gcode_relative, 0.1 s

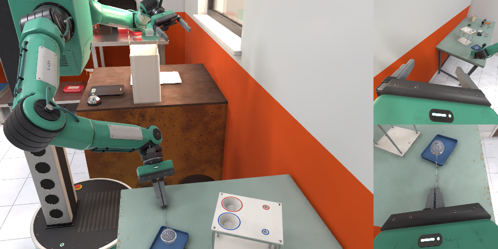R 396 -556 17, 16 -68 -71, -98 -22 -1, 2. L 515 30 409, 51 -73 -45, -86 -48 -19, 110. Camera 370 -1219 656, 13 87 -48, 99 -15 1

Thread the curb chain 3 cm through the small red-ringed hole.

T1 G91 G1 X-0.6 Y-3.8 Z4.9 A0.0 B0.0 C0.0 S6.0
